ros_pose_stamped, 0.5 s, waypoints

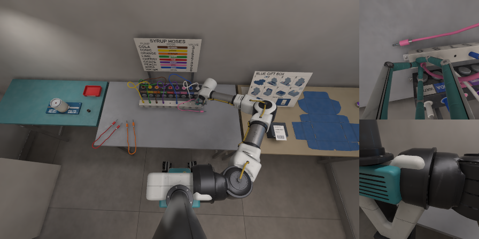R 628 -158 60, 11 13 -99, 59 79 17, 4, tips 0 -3 195, 9 -10 195, -4 7 197. Base. Head 0 68. Camera 34 -11 1169, 37 1 -93, 0 -100 -1
pose: {position: {x: 0.6283, y: -0.1580, z: 0.0600}, orientation: {x: 0.316, y: 0.945, z: 0.081, w: 0.030}}
gripper: {position: 0.0036}
thumb: {thumb_x: 0.0000, thumb_y: -0.0031, thumb_z: 0.1952}
index: {index_x: 0.0092, index_y: -0.0096, index_z: 0.1950}
middle: {middle_x: -0.0036, middle_y: 0.0075, middle_z: 0.1970}
base: {forward: 0.0000, left: 0.0000, turn_left: 0.000}
head: {pan: 0.001, tilt: 1.186}

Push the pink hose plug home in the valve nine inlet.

pose: {position: {x: 0.6279, y: -0.1576, z: 0.0596}, orientation: {x: 0.317, y: 0.945, z: 0.079, w: 0.028}}
gripper: {position: 0.0290}
thumb: {thumb_x: 0.0000, thumb_y: -0.0203, thumb_z: 0.1987}
index: {index_x: 0.0214, index_y: 0.0120, index_z: 0.1999}
middle: {middle_x: -0.0166, middle_y: 0.0098, middle_z: 0.1988}
base: {forward: 0.0000, left: -0.0007, turn_left: 0.000}
